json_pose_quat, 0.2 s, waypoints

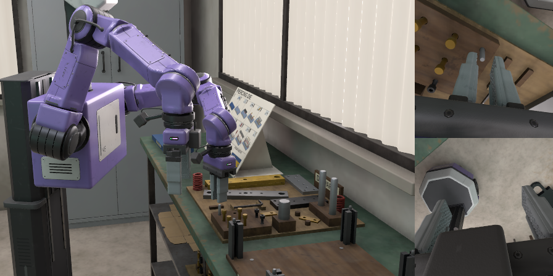R 417 -384 1022, 0 0 -100, 0 -100 0, 94. L 464 -69 869, 0 0 -100, -66 75 0, 20. Base. Camera 642 -1477 1404, -14 96 -25, 99 15 0
{"right": {"position": [0.417, -0.384, 1.022], "rotation": [0.000, -1.000, 0.000, 0.000], "gripper": 0.094}, "left": {"position": [0.464, -0.069, 0.869], "rotation": [0.001, 0.353, -0.936, -0.002], "gripper": 0.020}, "base": [0.000, 0.000, 0.000]}

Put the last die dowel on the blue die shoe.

{"left": {"position": [0.466, -0.070, 0.851], "rotation": [-0.002, 0.353, -0.936, 0.001]}}
